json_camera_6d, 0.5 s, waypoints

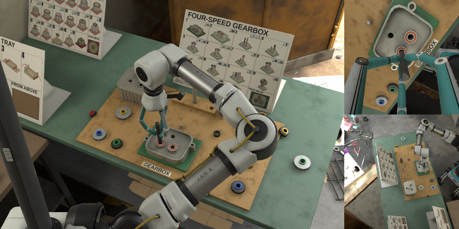R -44 60 1325, 6 66 75, -45 68 -57, 9, tips 0 -8 199, 10 7 199, -10 7 199. Base. Camera 1157, -7 -64 -77
{"arm": {"position": [-0.044, 0.060, 1.325], "rotation": [0.889, 0.307, -0.339, -0.454, 0.684, -0.571], "gripper": 0.009, "thumb": [0.000, -0.008, 0.199], "index": [0.010, 0.007, 0.199], "middle": [-0.010, 0.007, 0.199]}, "base": [0.000, 0.000, 0.000]}

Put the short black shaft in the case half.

{"arm": {"position": [-0.042, 0.071, 1.342], "rotation": [0.890, 0.309, -0.336, -0.455, 0.668, -0.589], "gripper": 0.014, "thumb": [0.000, 0.010, 0.192], "index": [-0.014, -0.006, 0.187], "middle": [0.013, -0.008, 0.188]}, "base": [0.000, 0.000, 0.000]}
